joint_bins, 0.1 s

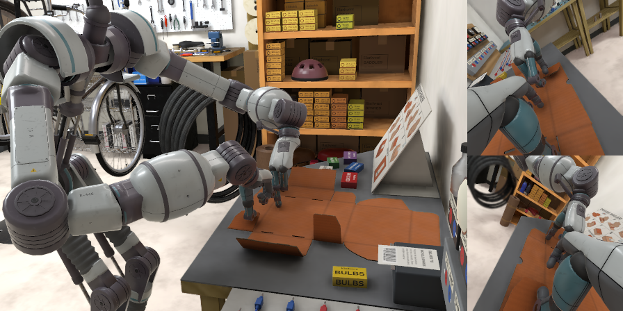R joints 67 46 -60 111 82 -52 -32, 599 -32 25, 2 18 -98, 17 97 18, 26, tips 24 25 135, 25 88 135, 9 55 93. L joints 69 47 -57 108 80 -63 -34, 622 99 22, 0 0 -100, -16 99 0, 66, tips 21 1 154, 21 -115 155, 9 -56 79. Torso joints 459. Base. Camera 993 -1142 591, -36 87 -32, 93 37 -6

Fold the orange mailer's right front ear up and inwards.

128 128 128 128 128 128 128 55 128 128 128 128 128 128 128 128 128 128 128 128 128 128 128 128 133 128 126 128 128 130 128 128 128 128 128 128 128 128
